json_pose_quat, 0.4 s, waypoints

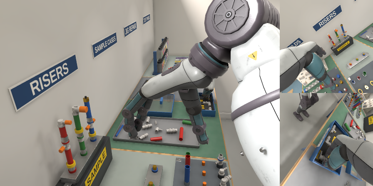R 566 -638 45, 27 -32 -91, -1 94 -34, 4, tips 22 40 153, 24 74 156, 9 56 81. L 584 418 445, 0 0 -100, -100 0 0, 119, tips 22 14 152, 30 -130 154, 6 -130 154. Base. Camera 494 798 714, 33 -85 -41, -94 -33 -6
{"right": {"position": [0.566, -0.638, 0.045], "rotation": [0.136, -0.028, 0.976, -0.169], "gripper": 0.004, "thumb": [0.022, 0.040, 0.153], "index": [0.024, 0.074, 0.156], "middle": [0.009, 0.056, 0.081]}, "left": {"position": [0.584, 0.418, 0.445], "rotation": [0.000, 0.707, -0.707, 0.002], "gripper": 0.119, "thumb": [0.022, 0.014, 0.152], "index": [0.030, -0.130, 0.154], "middle": [0.006, -0.130, 0.154]}, "base": [0.000, 0.000, 0.000]}

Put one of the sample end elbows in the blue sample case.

{"right": {"position": [0.566, -0.639, 0.045], "rotation": [0.136, -0.030, 0.976, -0.170], "gripper": 0.013, "thumb": [0.022, 0.034, 0.153], "index": [0.023, 0.080, 0.155], "middle": [0.009, 0.055, 0.083]}, "left": {"rotation": [0.000, 0.707, -0.707, 0.000]}}
